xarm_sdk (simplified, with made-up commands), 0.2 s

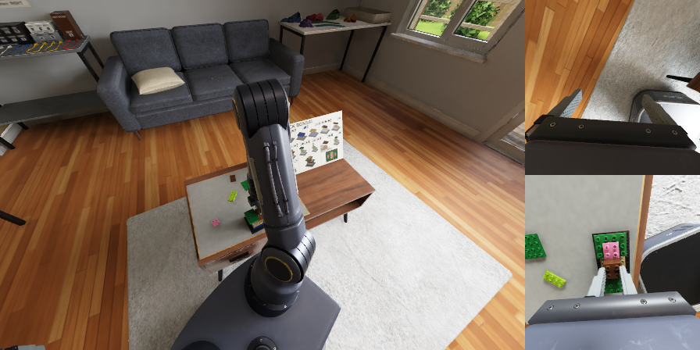R 286 -336 544, 0 0 -100, -94 34 0, 24. L 421 438 597, 0 0 -100, 0 -100 0, 110. Base. Head -49 50. Camera 22 -57 1244, 42 -48 -77, -75 -66 0
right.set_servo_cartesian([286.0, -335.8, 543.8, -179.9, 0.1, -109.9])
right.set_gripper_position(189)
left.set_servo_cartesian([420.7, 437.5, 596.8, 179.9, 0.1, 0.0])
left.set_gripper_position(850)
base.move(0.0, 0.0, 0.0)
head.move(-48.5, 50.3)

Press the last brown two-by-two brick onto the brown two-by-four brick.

right.set_servo_cartesian([285.8, -335.8, 538.1, -179.9, 0.0, -109.9])
right.set_gripper_position(3)
left.set_servo_cartesian([420.9, 437.4, 596.8, 179.9, 0.1, 0.0])
base.move(0.0, 0.2, 0.0)
